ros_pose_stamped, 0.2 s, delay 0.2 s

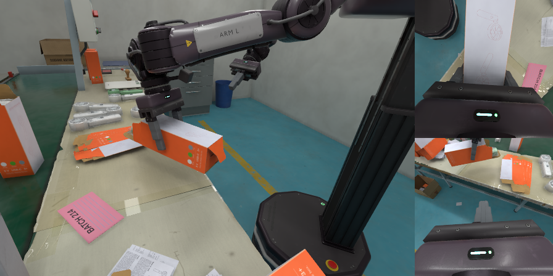R 441 107 172, 27 79 -56, 95 -30 3, 0. L 502 462 107, -29 8 -95, 18 98 3, 70. Camera 259 873 365, 30 -83 -47, -93 -36 4
right_pose: {position: {x: 0.4409, y: 0.1069, z: 0.1717}, orientation: {x: -0.706, y: -0.529, z: -0.388, w: 0.266}}
right_gripper: {position: 0.0000}
left_pose: {position: {x: 0.5016, y: 0.4623, z: 0.1067}, orientation: {x: -0.086, y: -0.984, z: -0.026, w: 0.151}}
left_gripper: {position: 0.0698}

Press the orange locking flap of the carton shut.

right_pose: {position: {x: 0.4285, y: 0.1672, z: 0.1525}, orientation: {x: -0.759, y: -0.436, z: -0.435, w: 0.215}}
right_gripper: {position: 0.0002}
left_pose: {position: {x: 0.5406, y: 0.4158, z: 0.1208}, orientation: {x: 0.059, y: -0.987, z: -0.010, w: 0.152}}
left_gripper: {position: 0.0638}
